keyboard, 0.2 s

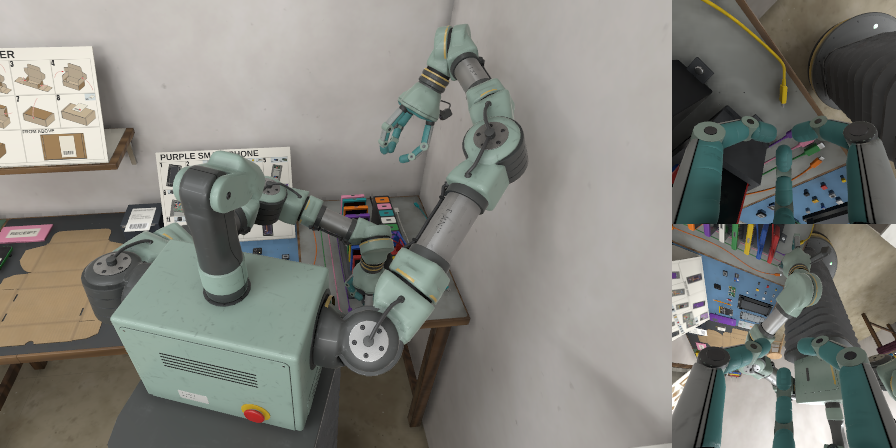R 135 504 829, -44 86 -25, 6 -25 -97, 35, tips 0 -25 147, 22 13 146, -22 13 146. L 96 947 765, -4 100 2, -1 2 -100, 19, tips 0 18 132, 15 -9 132, -15 -9 133. Base. Camera 1002, 1 66 75, 100 -2 0

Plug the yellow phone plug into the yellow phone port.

L> d4 f12 s2 e1
